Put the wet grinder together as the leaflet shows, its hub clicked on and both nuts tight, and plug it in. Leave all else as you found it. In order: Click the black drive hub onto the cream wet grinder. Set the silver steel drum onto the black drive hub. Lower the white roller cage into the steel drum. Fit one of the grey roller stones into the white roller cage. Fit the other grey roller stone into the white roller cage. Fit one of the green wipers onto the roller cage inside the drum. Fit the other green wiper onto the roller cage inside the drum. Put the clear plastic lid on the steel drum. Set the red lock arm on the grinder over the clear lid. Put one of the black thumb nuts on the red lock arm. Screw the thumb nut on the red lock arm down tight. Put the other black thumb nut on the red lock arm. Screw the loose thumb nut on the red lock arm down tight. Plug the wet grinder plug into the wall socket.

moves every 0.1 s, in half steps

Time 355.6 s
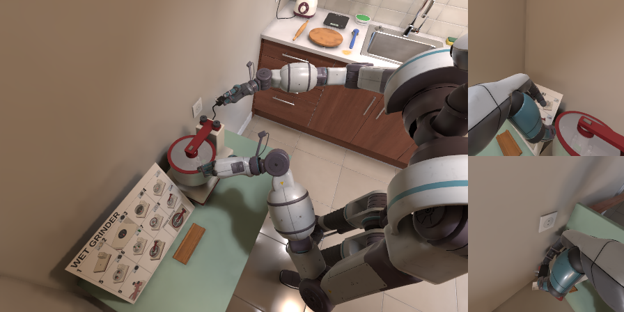C554 R494692471440468427444582510019t522531653i527584655m508556578e655667490 L484683370441570541577532555032t521478653i521406655m509446592e580720276

R471528522488522473500 L457464441515470482500e448488529
R475536519486522472500 L457466441515468482500e439484524
R477538518488524473500 L455462440515468482500e440482528
R478544516489524471500t506532490 L454462438515470482500e452486541
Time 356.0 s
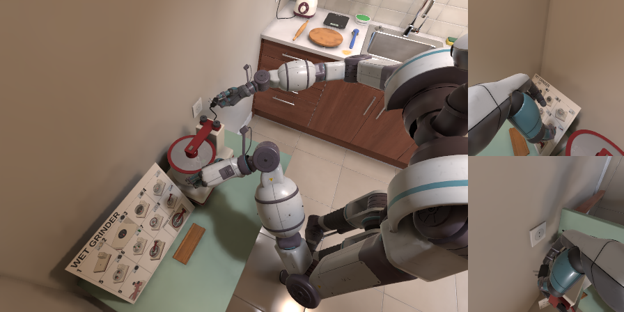C554 R488700476423475441463592509019t522531653i527584655m508556578e651660494 L475676357442573537566515574032t521478653i521406655m509446592e569717281

R480546514489522471500 L457466441512474483500e461488546
R483550511488522473500 L461468447509476486500e463488540
R485552512488524473500 L469472455508480488500e466486533
R484554509488524473500 L475478462507484492500
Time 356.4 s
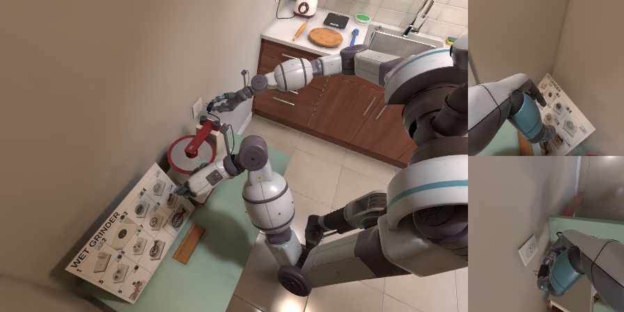C554 R484710478412485454480598505019t523530653i527584655m508556578e645652499 L468670347444576534556504583032t521478653i521406655m509446592e561715289

R487552508490520473500 L482484473504490495500
R488548504491516478500t507533490 L489490483501494496500
R485534507493512483500e458470507 L496494494501496498500
R482524509496508488500
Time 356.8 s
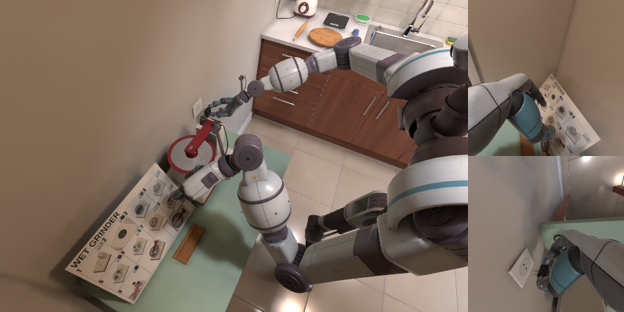C554 R480721480406496466496600500019t525530653i527584655m508556578e636645501 L465668343445576533551500586032t521478653i521406655m509446592e559713291

R481508513
R487508508499502496500t504530491i501469489
R492500506t503523494i500475492m500500499
R496496501500500500500t502516496i499482495
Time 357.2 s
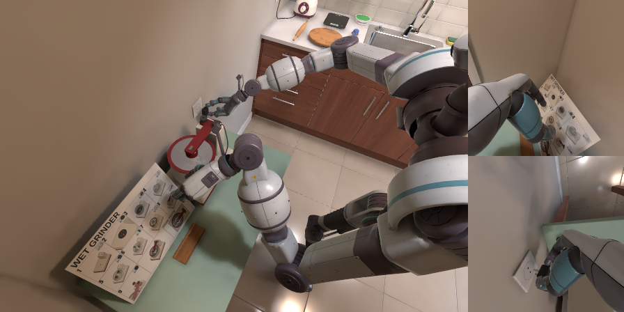C554 R478722482405498468498600499019t526530653i523583655m508556578e632645500 L465668343444576533551500586032t521478653i521406655m509446592e559713291

Rt501514497i501486496
hold
Rt500515497m500500501
R497502503504496501500
R495504509509492503500
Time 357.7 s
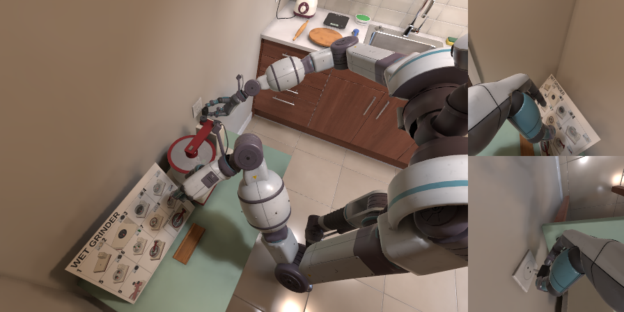C554 R477722482406498467498600500020t526529653i523584654m508556578e632645500 L465668343444576533551500586032t521478653i521406655m509446592e559713291

R494504513511492504500
R492502512511492506500
R492502510509492505500t499515497i502485497
R493504508
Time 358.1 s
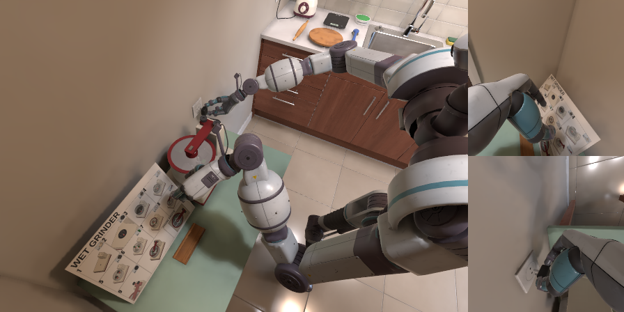C554 R476723484408498461495600507020t526529653i523584655m508556578e632649499 L465668343444576533551500586032t521478653i521406655m509446592e559713291

R492498506
R493500502
R495500502
R495500502
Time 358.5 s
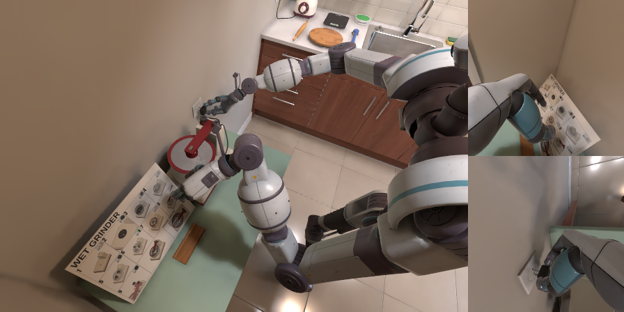C554 R474723485408497460494599508020t525529653i523584655m508556578e631650498 L465668343444576533551500586032t521478653i521406655m509446592e559713291

R494500504
R492500504
R490500505t501517496i503482495
R488500504t502521495i504478494 L498500499
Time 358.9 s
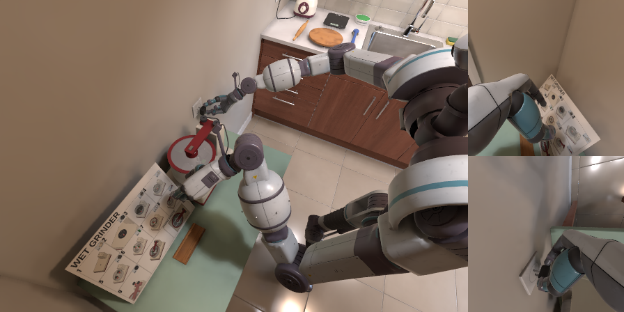C554 R474723485408498460494599508020t523529653i523584655m508556578e630651498 L465668343444576533551500586032t521478653i521406655m509446592e559713291

R501500498t503525493i504474491
Ri504474492 L497502501
hold
R498500499
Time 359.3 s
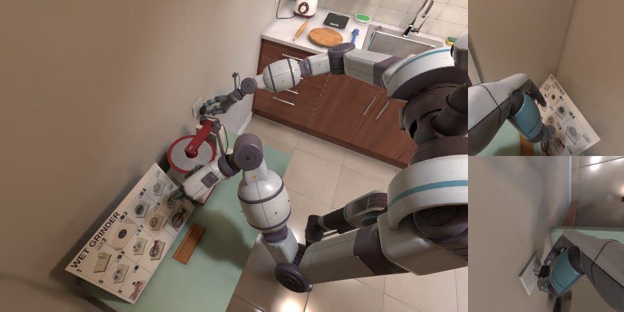C554 R474723485408498460494599508020t522530653i523583655m508556578e630651498 L465668343444576533551500586032t521478653i521406655m509446592e559713291

hold
hold
R499498502t503519496i503480495m500500499 L500500500
R499498504t502514497i502485496
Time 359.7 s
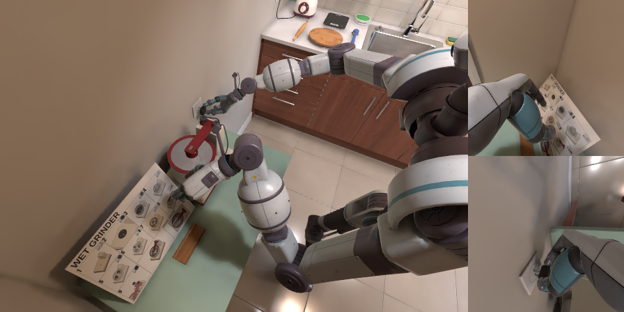C554 R474723485408498460494599508020t522530653i523584655m508556578e630651498 L465668343444576533551500586032t521478653i521406655m509446592e559713291

Rt502516496i502483495
R497498501t502520495i503479494m500500501
R496496501t503523494i504476493
R494498498t503527492i504473491
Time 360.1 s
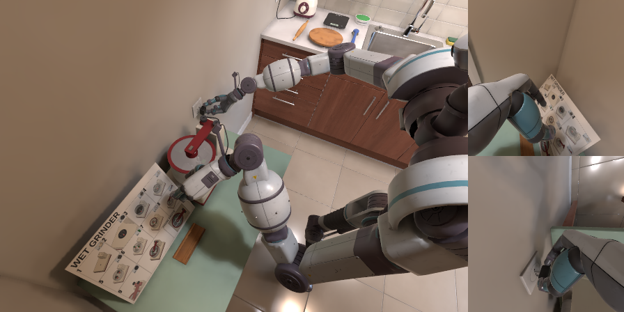C554 R474722486408498460494599508020t522530653i523584655m508556578e630651498 L465668343444576533551500586032t521478653i521406655m509446592e559713291

Rt504530491i505470489
R494502498t505533490i506466488
hold
R496504501i506467488
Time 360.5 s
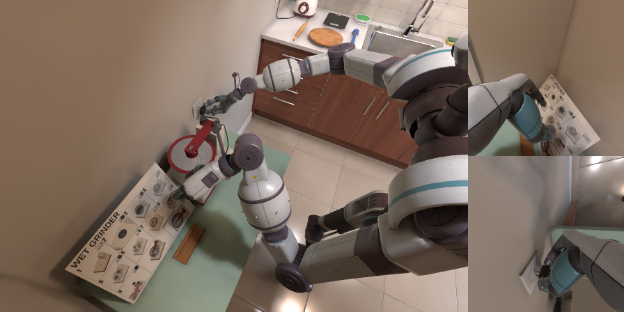C554 R473723485408498460494599508019t521530653i523583655m508556578e630651498 L465668343444576533551500586032t521478653i521406655m509446592e559713291

R495504502
R497504503
R496500505
R496498505
